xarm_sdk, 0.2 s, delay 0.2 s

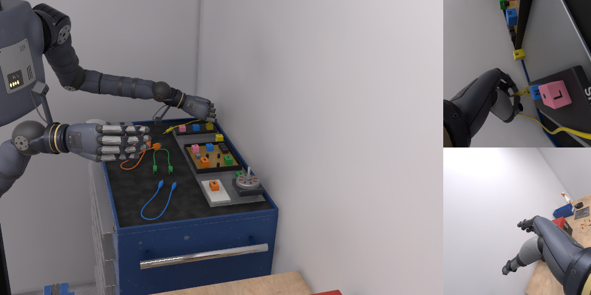R 540 -211 378, 76 65 -4, 63 -72 28, 96, tips 15 -12 123, 21 106 124, 4 106 125, -13 107 122, -28 104 102. L 465 618 53, 39 76 -52, -89 45 -1, 0, tips 17 -36 106, 19 -56 108, 7 -44 62, -10 -41 56, -22 -41 51. Base. Camera 960 -1114 841, -23 86 -45, 96 28 6
right.set_servo_cartesian([540.3, -211.2, 378.0, 98.3, -73.4, 122.3])
right.set_gripper_position(850)
right.move_thumb(14.9, -12.0, 123.1)
right.move_index(21.1, 105.6, 124.2)
right.move_middle(3.9, 106.3, 125.3)
right.move_ring(-12.6, 106.7, 121.6)
right.move_little(-28.1, 104.4, 102.2)
left.set_servo_cartesian([465.3, 617.9, 53.1, -178.4, 58.5, -115.2])
left.set_gripper_position(0)
left.move_thumb(16.6, -36.0, 105.5)
left.move_index(18.6, -56.4, 108.1)
left.move_middle(6.7, -44.4, 62.4)
left.move_ring(-9.8, -41.1, 56.5)
left.move_little(-21.9, -40.9, 51.0)
base.move(0.0, 0.0, 0.0)

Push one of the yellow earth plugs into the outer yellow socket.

right.set_servo_cartesian([541.4, -209.8, 377.7, 98.6, -73.3, 122.0])
left.set_servo_cartesian([462.9, 619.8, 39.7, -177.9, 57.8, -114.8])
left.move_thumb(22.1, -63.1, 85.7)
left.move_index(25.6, -30.6, 85.1)
left.move_middle(6.7, -44.9, 62.3)
left.move_ring(-9.8, -42.2, 55.9)
left.move_little(-21.5, -40.9, 50.8)
base.move(-0.1, 0.0, 0.0)
